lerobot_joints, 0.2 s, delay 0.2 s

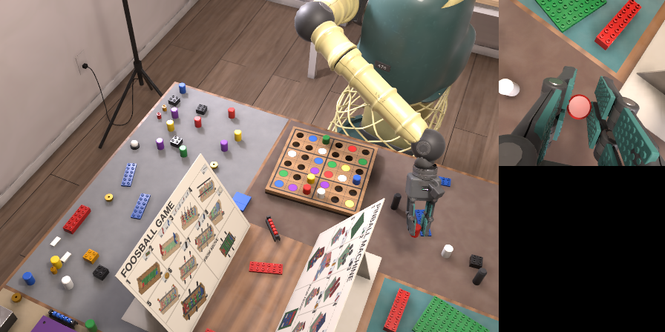R joints 116 -8 68 79 -87 -51 59, 775 393 135, 45 29 -84, 52 -85 -1, 23. Torso joints 442. Base. Camera 1732 514 1373, -53 -38 -76, -58 81 -1
{"j1.pos": 116.1, "j2.pos": -8.0, "j3.pos": 67.5, "j4.pos": 79.3, "j5.pos": -87.0, "j6.pos": -51.2, "j7.pos": 59.4, "grip.pos": 21, "t1.pos": 442.4, "forward.pos": 0.0, "left.pos": 0.0, "turn_left.pos": 0.0}

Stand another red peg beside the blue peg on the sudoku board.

{"j1.pos": 121.5, "j2.pos": -0.5, "j3.pos": 64.7, "j4.pos": 94.1, "j5.pos": -90.5, "j6.pos": -51.6, "j7.pos": 73.4, "grip.pos": 14, "t1.pos": 442.8, "forward.pos": 0.0, "left.pos": 0.0, "turn_left.pos": 0.0}
